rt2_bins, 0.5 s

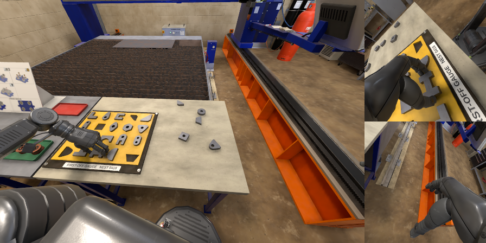R 331 -399 1063, 0 0 -100, 100 0 0, 96, tips 15 -12 123, 21 106 124, 4 106 125, -13 107 122, -28 104 102. L 209 501 889, 0 0 -100, -28 96 0, 56, tips 15 -10 124, 24 -82 125, 7 -82 125, -10 -43 56, -22 -42 51. Base. Head 20 45. Camera 82 29 1391, 64 24 -73, 34 -94 -1

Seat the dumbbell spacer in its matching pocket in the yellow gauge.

0 128 128 128 128 128 128 0 128 128 128 128 128 128 128 128 128 128 128 128 128 128 128 132 123 148 128 128 137 79 128 133 128 128 124 128 128 123 128 128 129 130 128 129 130 128 128 128 128 128
